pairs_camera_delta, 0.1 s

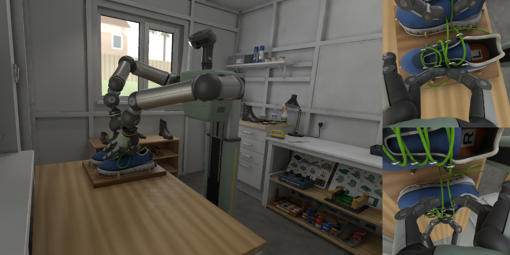R -337 90 1150, 24 96 14, 83 -28 49, 16, tips 0 -17 129, 23 102 129, 0 16 131, -23 103 129. L -302 125 1060, -26 70 66, 93 0 36, 0, tips 0 9 129, 23 -96 134, 0 -6 131, -23 -98 133. Base. Camera 1216, 5 -98 -17

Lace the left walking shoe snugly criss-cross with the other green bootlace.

R: position x=+4 y=+6 z=-12 rotation rx=-0.9 ry=-4.4 rz=+0.5 thumb thumb_x=+0 thumb_y=+0 thumb_z=+0 index index_x=+0 index_y=+0 index_z=+0 middle middle_x=+0 middle_y=+0 middle_z=+0 ring ring_x=+0 ring_y=+0 ring_z=+0 | L: position x=+0 y=+0 z=+0 grip=+1 thumb thumb_x=+0 thumb_y=-1 thumb_z=-1 index index_x=+0 index_y=+1 index_z=+1 middle middle_x=+0 middle_y=+3 middle_z=-2 ring ring_x=+0 ring_y=-1 ring_z=-1 | base forward=+0 left=+0 turn_left=+0.0
